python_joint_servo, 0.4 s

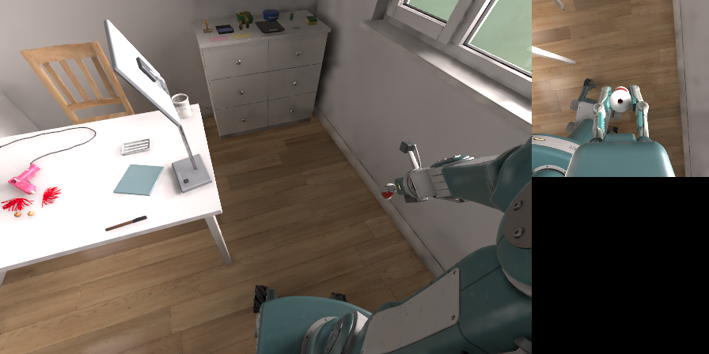R joints 30 4 132 44 31 97, 410 -145 967, 48 14 -87, 29 -96 1, 25. Base. Head 6 52. Camera 17 159 1477, 62 6 -78, 10 -100 0
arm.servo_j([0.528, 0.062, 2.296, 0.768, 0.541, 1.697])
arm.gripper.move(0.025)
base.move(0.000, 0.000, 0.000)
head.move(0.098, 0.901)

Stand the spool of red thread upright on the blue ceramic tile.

arm.servo_j([0.521, 0.057, 2.300, 0.765, 0.536, 1.706])
arm.gripper.move(0.000)
base.move(-0.021, 0.046, 0.004)
